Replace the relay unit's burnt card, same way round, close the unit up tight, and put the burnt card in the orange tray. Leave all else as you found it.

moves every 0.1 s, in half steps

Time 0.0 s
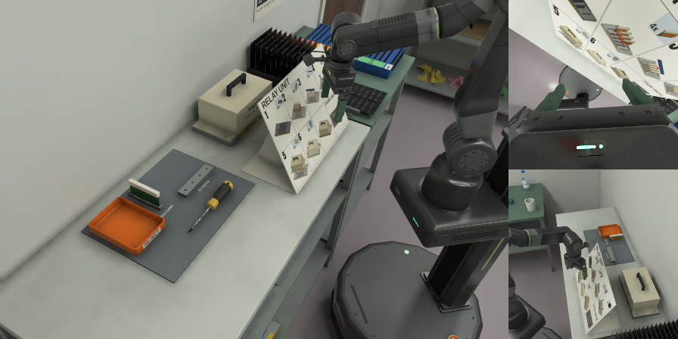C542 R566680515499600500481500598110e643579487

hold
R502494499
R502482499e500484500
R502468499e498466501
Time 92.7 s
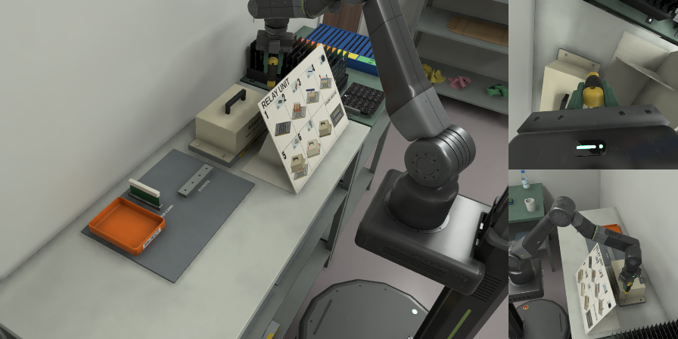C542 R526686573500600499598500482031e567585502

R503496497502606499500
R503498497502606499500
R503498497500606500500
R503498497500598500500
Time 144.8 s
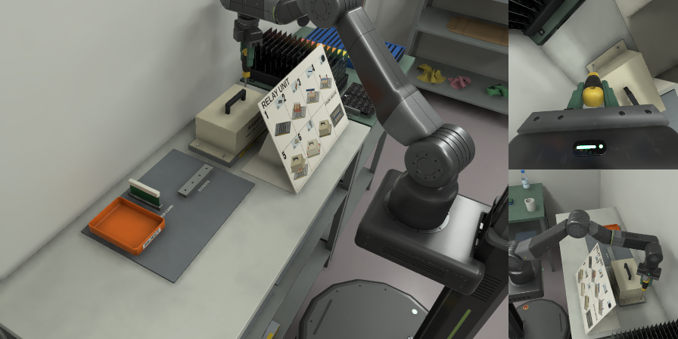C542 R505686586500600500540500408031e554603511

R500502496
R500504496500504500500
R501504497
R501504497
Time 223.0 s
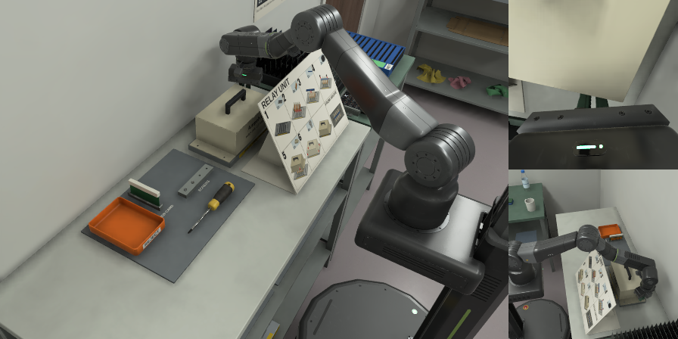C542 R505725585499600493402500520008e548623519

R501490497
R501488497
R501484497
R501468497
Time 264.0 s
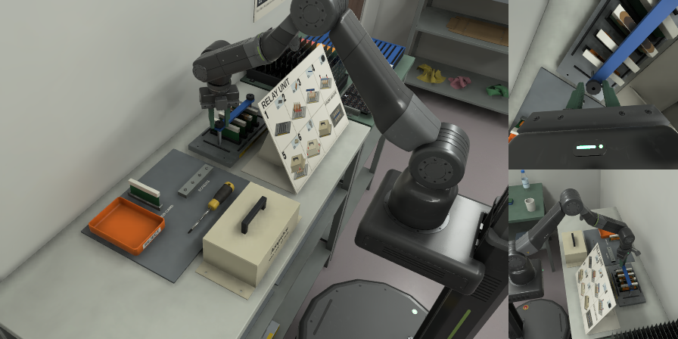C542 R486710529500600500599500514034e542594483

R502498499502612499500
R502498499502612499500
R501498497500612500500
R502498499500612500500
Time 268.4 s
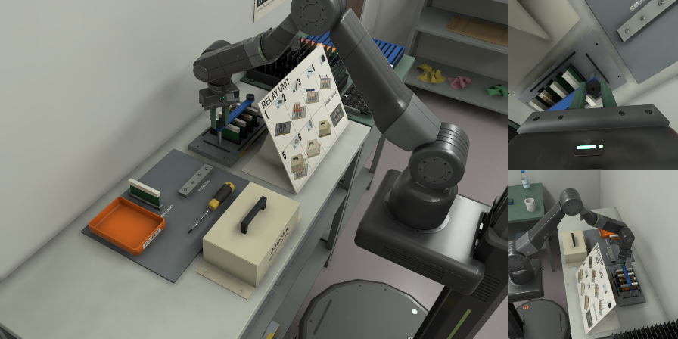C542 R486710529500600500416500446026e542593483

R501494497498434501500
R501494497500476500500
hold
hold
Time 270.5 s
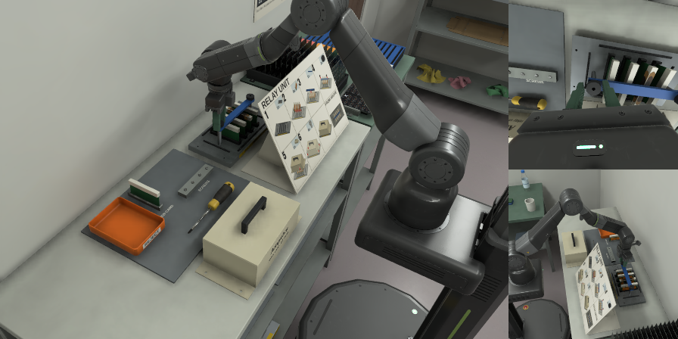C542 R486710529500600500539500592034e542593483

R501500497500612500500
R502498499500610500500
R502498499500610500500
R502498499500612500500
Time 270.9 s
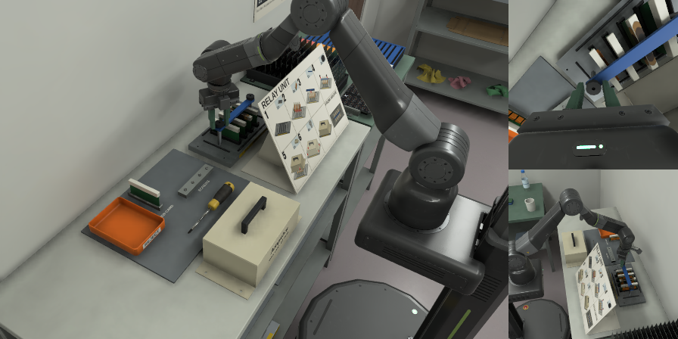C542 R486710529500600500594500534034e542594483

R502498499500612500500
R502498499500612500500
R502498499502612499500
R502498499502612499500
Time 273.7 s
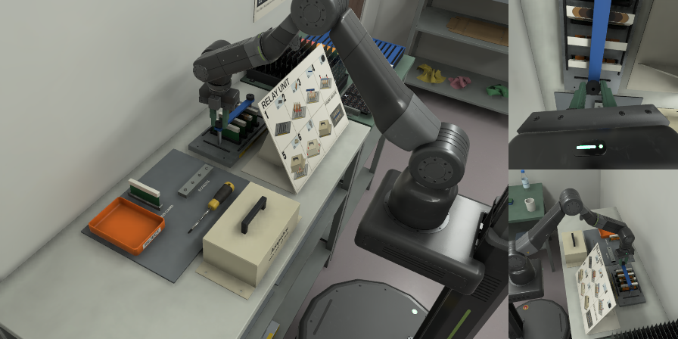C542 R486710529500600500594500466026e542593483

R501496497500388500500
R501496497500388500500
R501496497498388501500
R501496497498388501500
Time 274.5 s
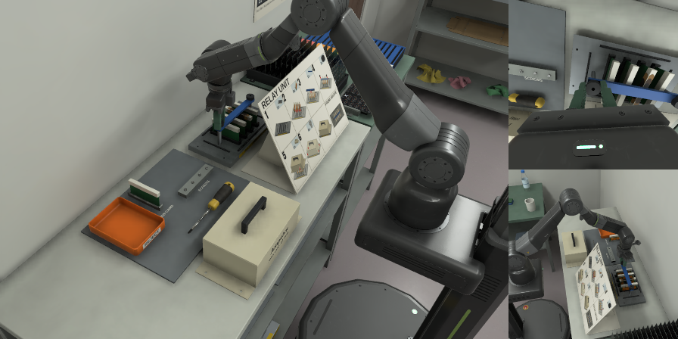C542 R486710529500600500515500599026e542593483

R501496497500388500500
R501496497500388500500
R501496497498388501500
R501496497498390501500
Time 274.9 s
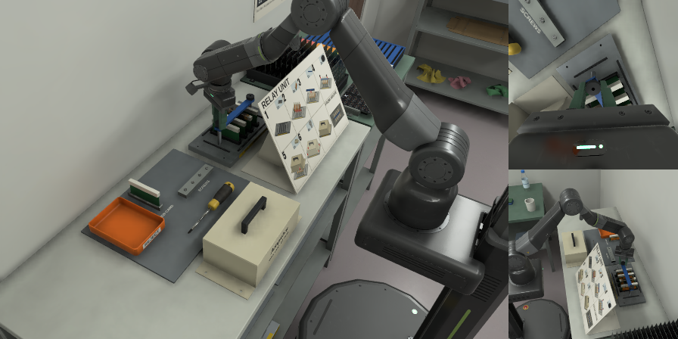C542 R486709529500600500436500577026e542593483

R501496497500390500500
R501496497500388500500
R501496497499388498500
R501496497499388498500
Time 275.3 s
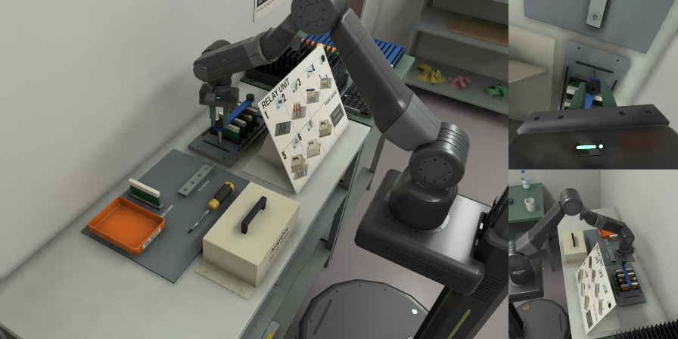C542 R486709529500600500400500506026e542593483

R501496497500388500500
R501496497498388501500
R501496497498396501500
R501496497500434500500
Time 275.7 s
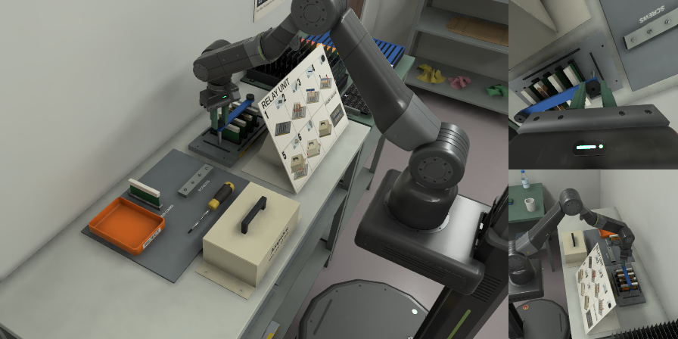C542 R486709529500600500421500438026e542593483

R501496497500476500500
hold
hold
R501498497500500500510
R501498497500508500508
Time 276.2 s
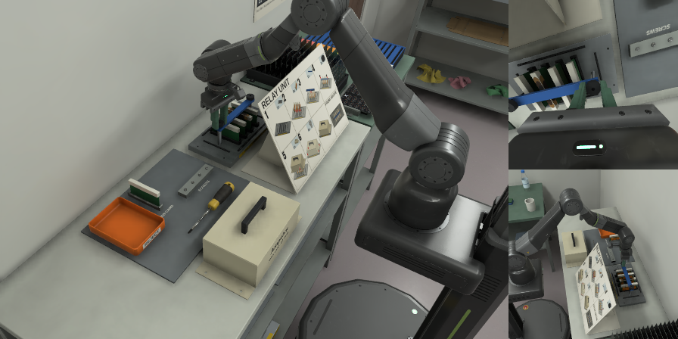C542 R486709529500600500435500424026e542593483

R501498497500548500500
R501498497500590500500
R501498497500610500500
R501498497500614500500
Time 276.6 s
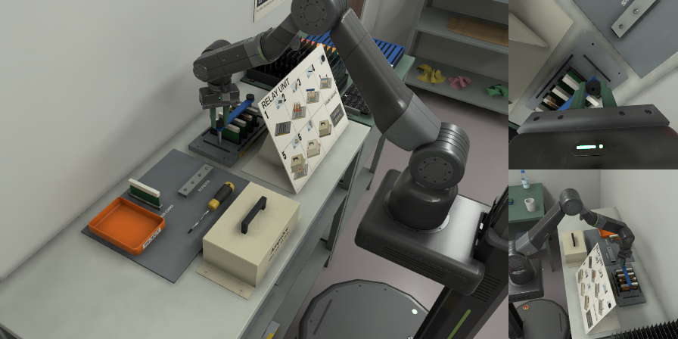C542 R486709529500600500403500477030e542593483

R501498497500614500500
R502498499500614500500
R502500499500612500500
R502500499500612500500
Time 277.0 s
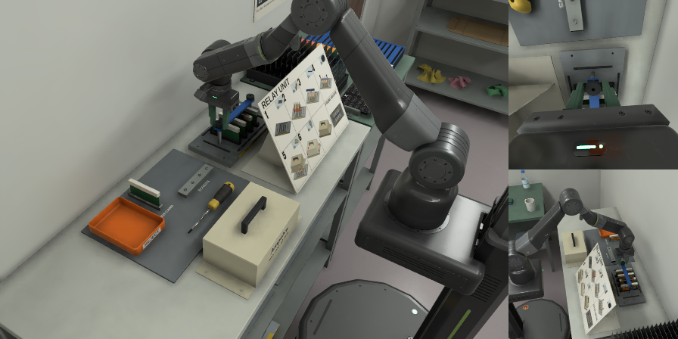C542 R486709529500600500413500549034e542593483

R502498499499612498500
R502498499499612498500
R502498499502612499500
R502498499502612499500
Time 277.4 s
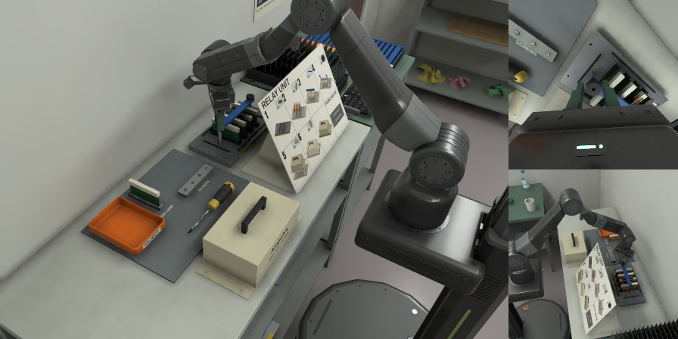C542 R486709529500600500488500599034e542593483

R502498499500612500500
R502500499500612500500
R502500499500612500500
R501498497500610500500
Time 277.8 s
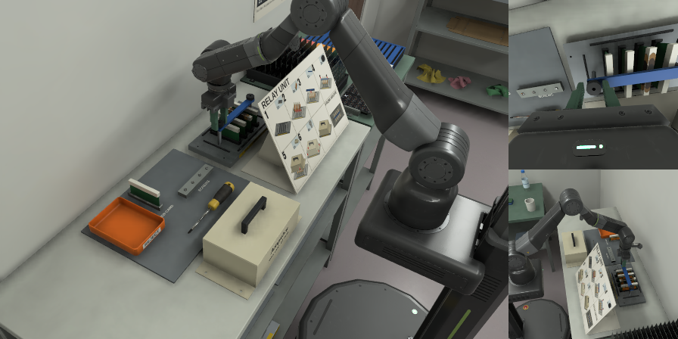C542 R486710529500600500565500576034e542594483

R502498499500610500500
R502498499502612499500
R502498499502612499500
R501498497500612500500
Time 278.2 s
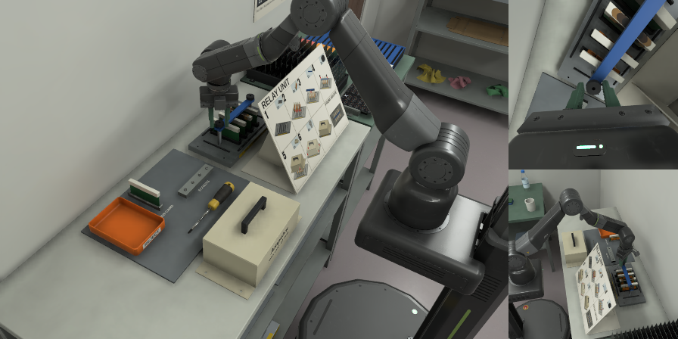C542 R486709529501600500599499514034e542594483

R502498499500612500500
R502498499500612500500
R502498499501612502500
R502498499503612501500
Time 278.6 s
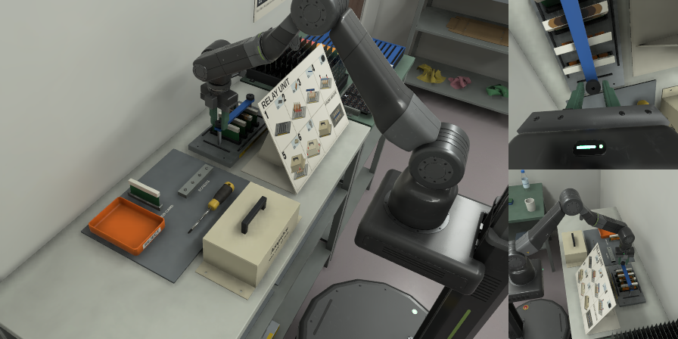C542 R486709529500600500569500428034e542593483

R502498499502612499500
R502500499500612500500
R502500499500612500500
R502498499500604500500
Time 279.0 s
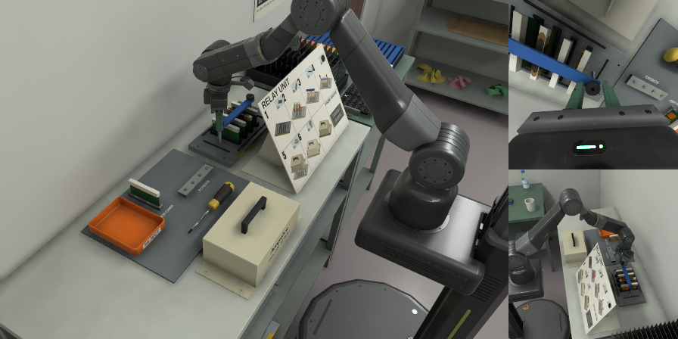C542 R486710529500600500504500400034e542593483

R502498499500564500500
R502498499500524500500
hold
R502498499500500500466
R502498499
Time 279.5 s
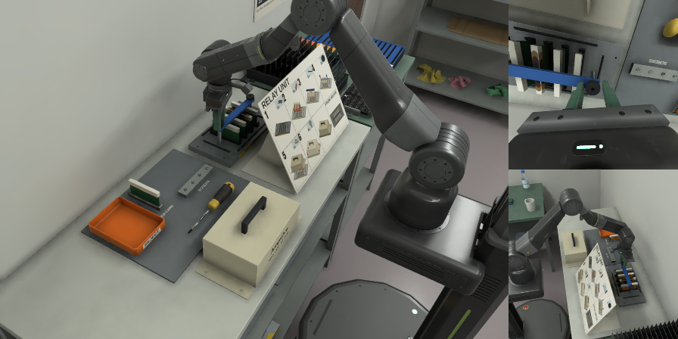C542 R486709529500600500475500403034e542593483

hold
hold
hold
hold
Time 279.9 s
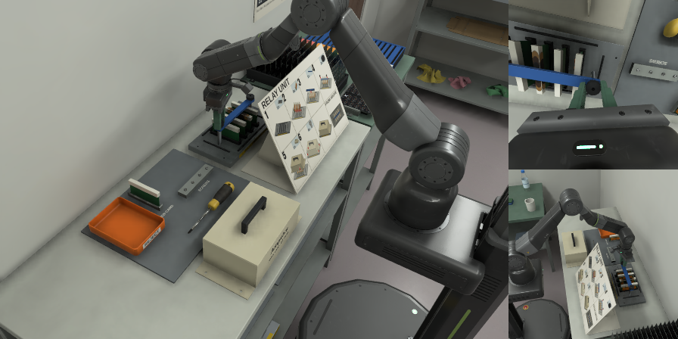C542 R486709529500600500475500403027e542593483

R501498497500492500500
R501498497500454500500
R501498497500412500500
R501496497501392502500
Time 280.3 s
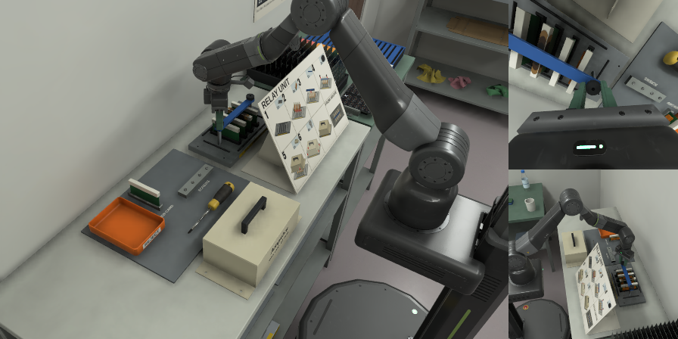C542 R486709529500600500508500400027e542593483

R501496497501388502500
R501496497500388500500
R501496497498388501500
R501496497498388501500
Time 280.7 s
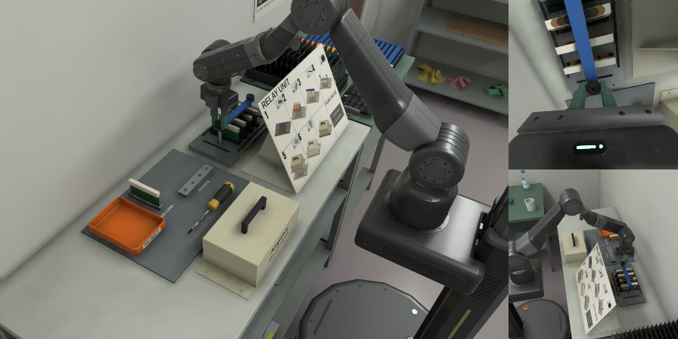C542 R486709529500600500585500447027e542593483

R501496497500388500500
R501496497498388501500
R501496497498388501500
R501496497500388500500
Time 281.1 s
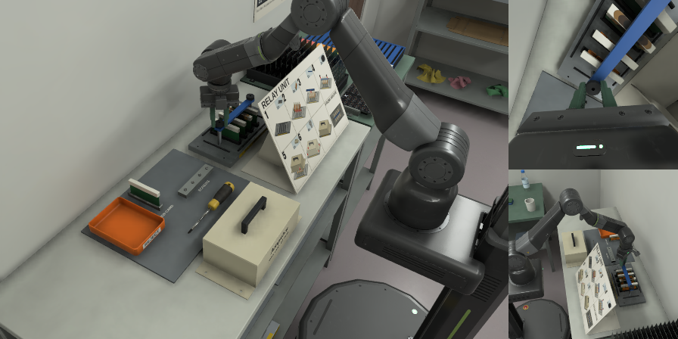C542 R486709529500600500599500517027e542593483

R501496497500388500500
R501496497498388501500
R501496497498388501500
R501496497500388500500
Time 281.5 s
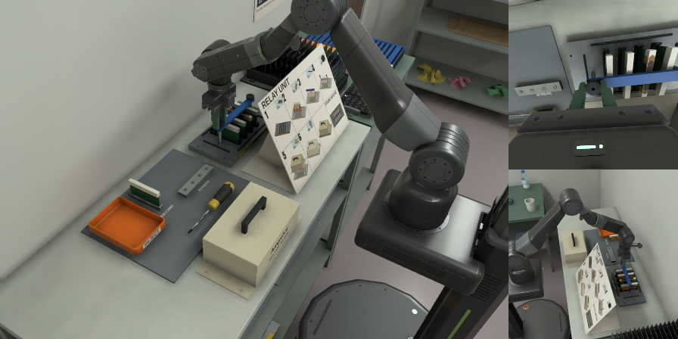C542 R486709529500600500545500589027e542593483

R501496497498388501500
R501496497498388501500
R501496497498388501500
R501496497498388501500
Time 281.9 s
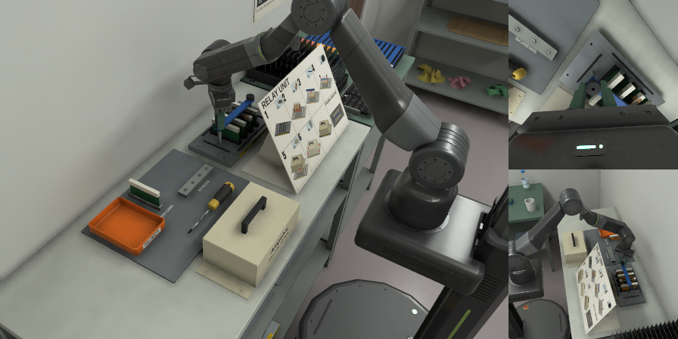C542 R486709529500600500464500593027e542593482

R501496497498388501500
R501496497498388501500
R501496497498388501500
R501496497499388498500
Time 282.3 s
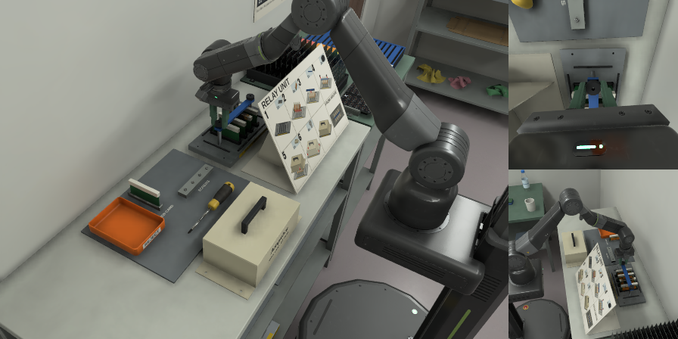C542 R486709529500600500411499545027e542593482

R501496497499388498500
R501496497498388501500
R501496497497388499500
R501496497499388498500
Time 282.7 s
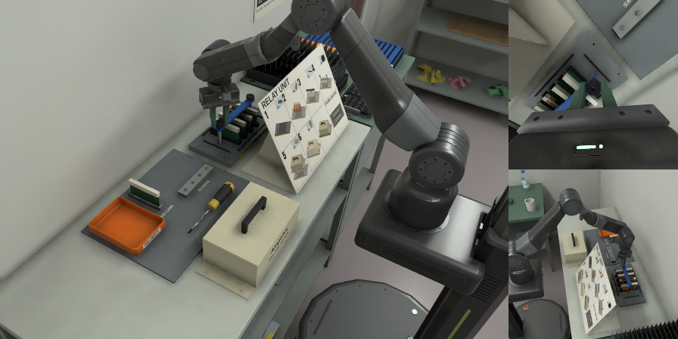C542 R486709529500600500407500464027e542593483

R501496497500396500500
R501496497500436500500
R501496497500476500500
hold
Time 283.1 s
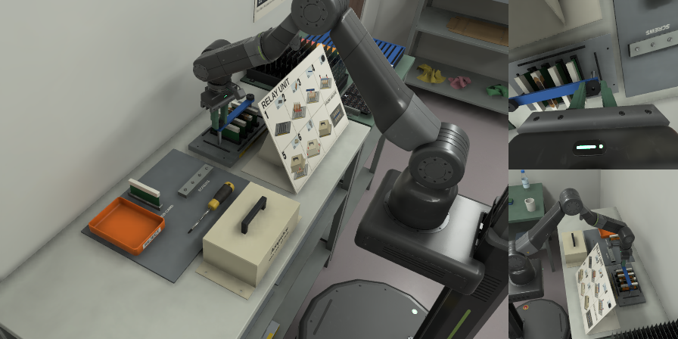C542 R486709529500600500435500424027e542593482

hold
R501498497500502500510
R501498497500508500507
R501498497500544500500
R501498497500582500500
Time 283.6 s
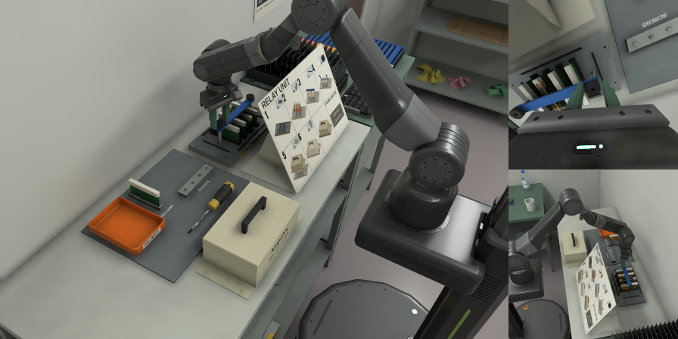C542 R486709529500600500421500439037e542593482

R501498497500602500500
R502500499500604500500
R502500499500604500500
R502498499500604500500
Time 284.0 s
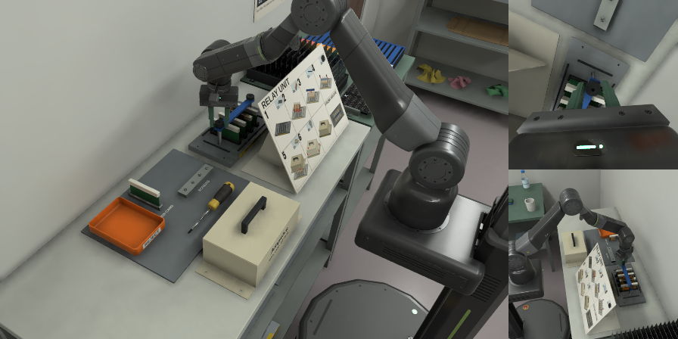C542 R486709528500600500401500511034e542593482

R502498499500604500500
R502498499500604500500
R502498499500602500500
R502498499502602499500
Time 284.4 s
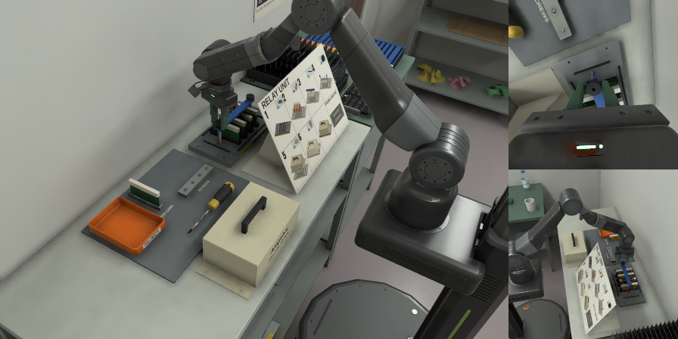C542 R486709529500600500429500571034e542593483

R502498499501604497500
R502500499500604500500
R502500499500602500500
R502498499500602500500
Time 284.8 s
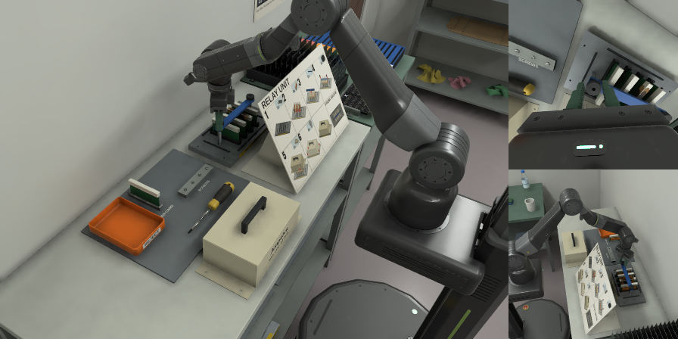C542 R486709529500600500508500600034e542593483

R502498499500604500500
R502498499500604500500
R502498499500604500500
R502498499500602500500
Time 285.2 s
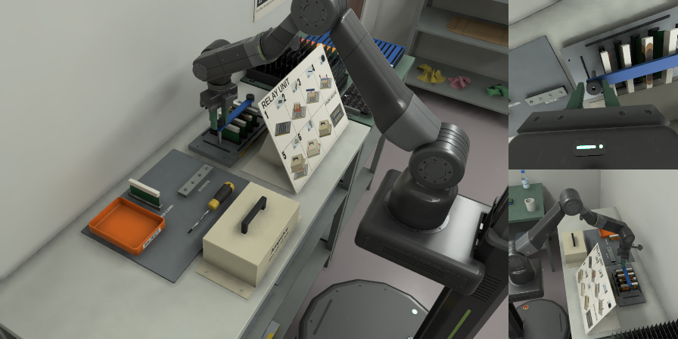C542 R486709529500600500575500566034e542593483

R502498499500602500500
R502498499502596499500
R502498499502562499500
hold
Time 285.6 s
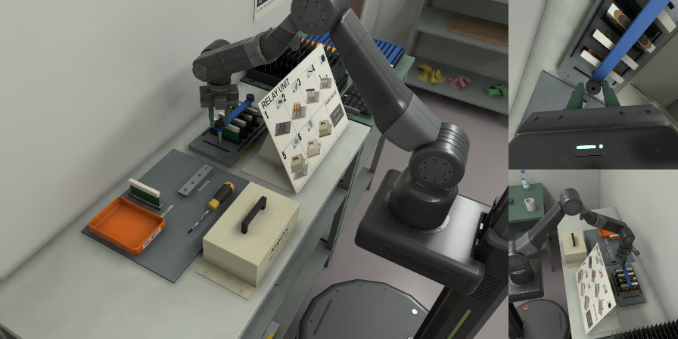C542 R486709529500600500599499516034e542593482

hold
R502498499500500500466
hold
hold
hold
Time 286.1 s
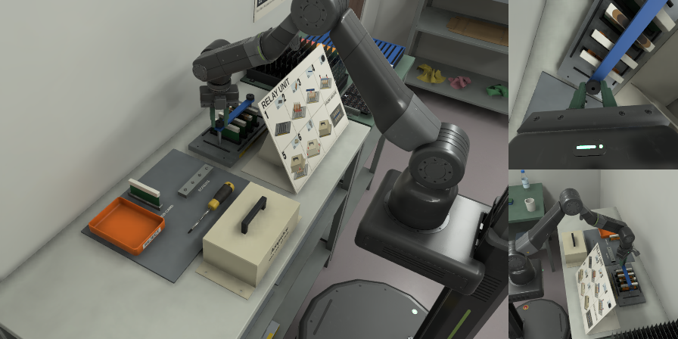C542 R486709529501600500599499515026e542593483

hold
hold
R501500497501492502500
R501498497499456503500
R501498497498418501500
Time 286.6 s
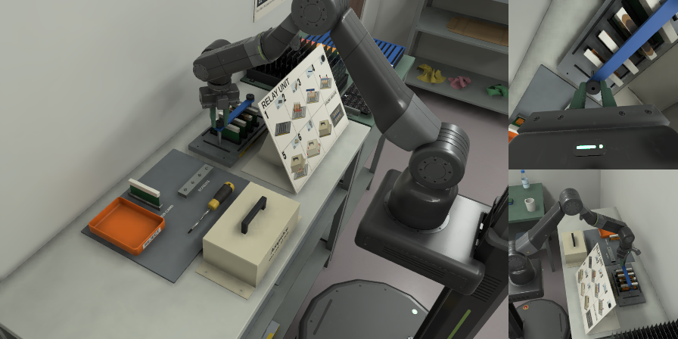C542 R486709529500600500593500537026e542593482

R502498499500400500500
R499498498500398500500
R499496498500398500500
R499496498498396501500
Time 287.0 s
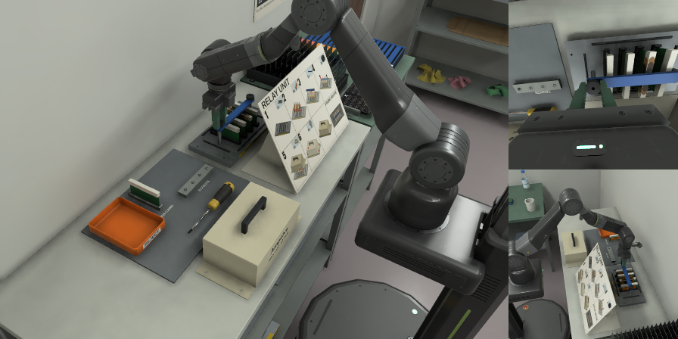C542 R486709529500600500542500591026e542593482

R499496498498396501500
R499496498498396501500
R499496498499396503500
R499496498499396503500
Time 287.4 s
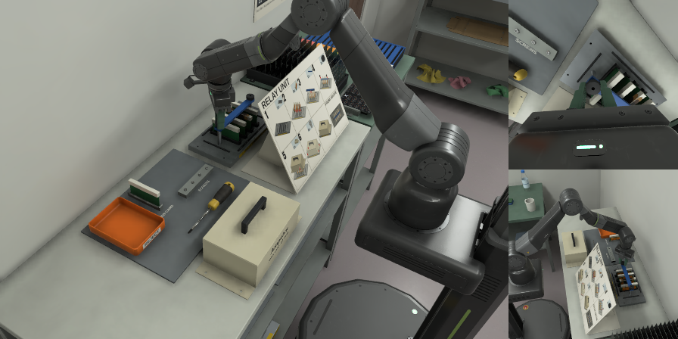C542 R486709529500600500467500594026e542593483

R499496498499398503500
R501496497498398501500
R500496496500396500500
R500496496500396500500
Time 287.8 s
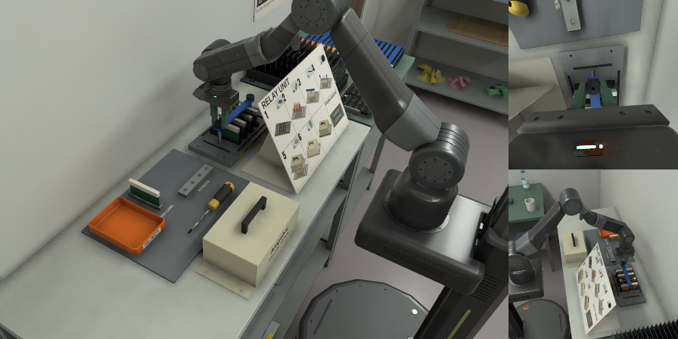C542 R486709529500600501411500545026e542593482

R500496496498396501500
R501496497498398501500
R501496497498398501500
R502498499500396500500
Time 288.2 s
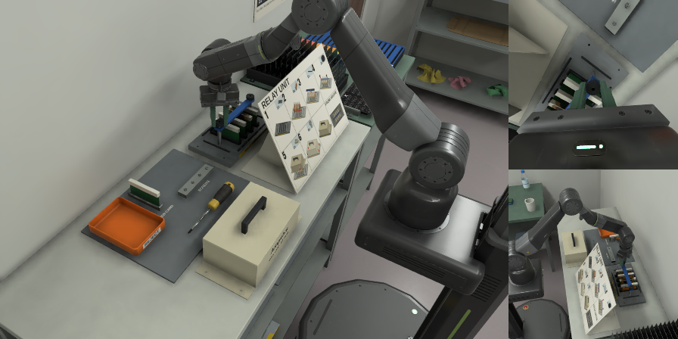C542 R486709529500600500405500470025e542593482

R501498497500396500500
R501498497500404500500
R501498497500440500500
R501498497498478501500
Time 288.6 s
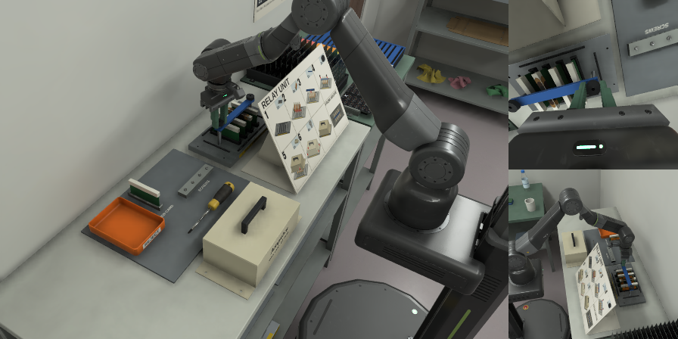C542 R486709529500600500435501424025e542593482

hold
hold
R501482497500504500500
R499466496500512500500
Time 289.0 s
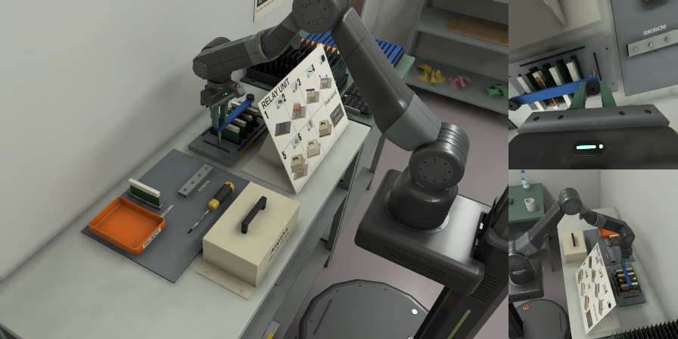C542 R486706529500600500434500425025e543592482

R496470489500540500500
R492488484502572499500
R489498481502594499500
R488500479500602500500
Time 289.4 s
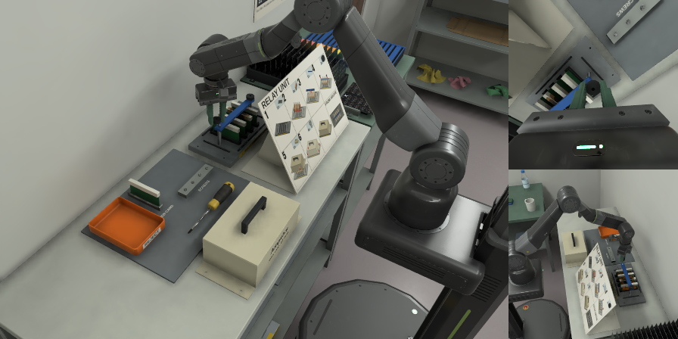C542 R483704525500600500404500471025e543591480

R489500476500606500500
R489502476500604500500
R491514480500590500500
R494532485500570500500
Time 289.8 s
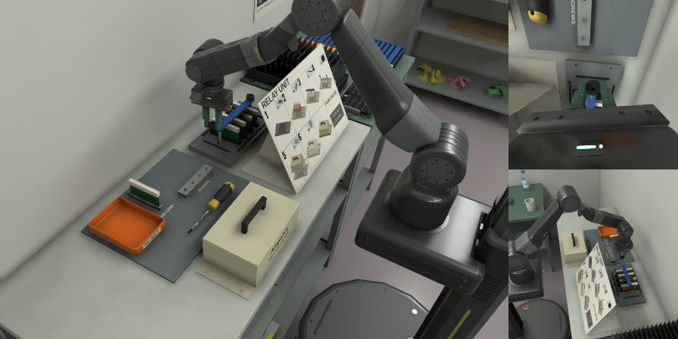C542 R481706521500600500409500540025e541592478

R497564491500540500500
R500588496500514500500
R502584499
R502562499
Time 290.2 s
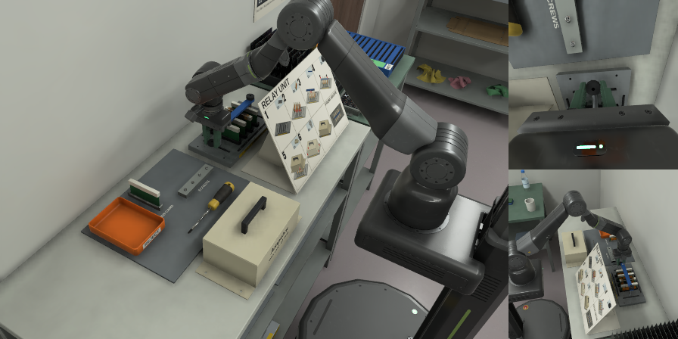C542 R481723520501600500414501551025e535600480

R502538499
R502522499
R502508499
hold
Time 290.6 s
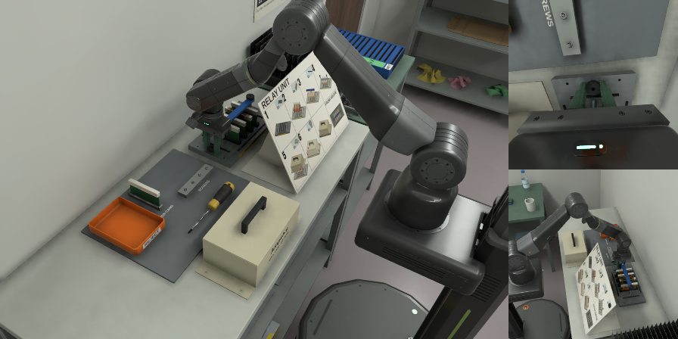C542 R481727520500600500414500551025e533603481

hold
R502500499500502500513
hold
hold
hold
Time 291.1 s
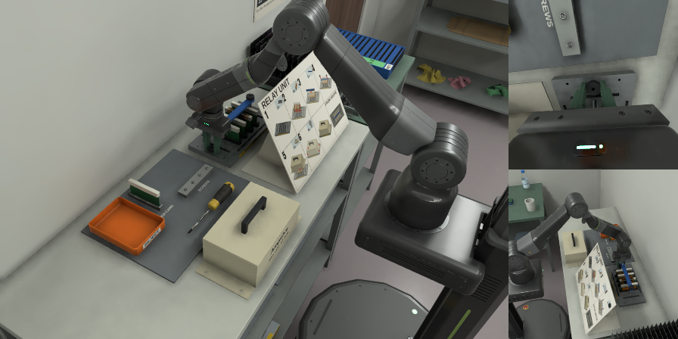C542 R481727520500600500414500551025e533603480

hold
hold
hold
hold
R502474499
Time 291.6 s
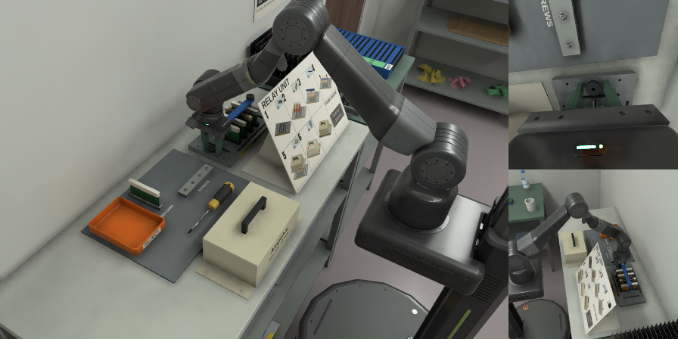C542 R481727520500600500414500551038e533604480

R502448499
R502420499
R503406501500504500500
R505410509500522500500
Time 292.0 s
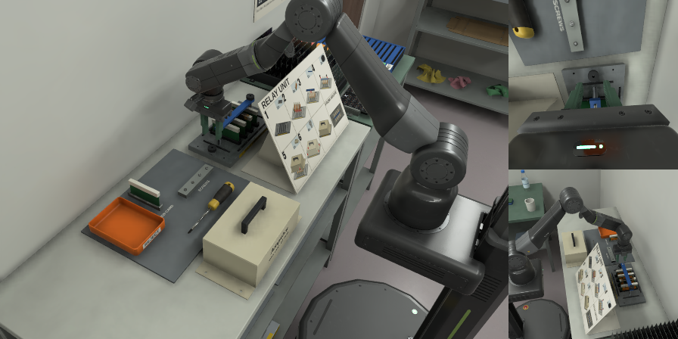C542 R481710520500600500416500554038e539595478

R511428519500546500500
R519458529500572500500
R524482536500592500500
R525494538499600498500
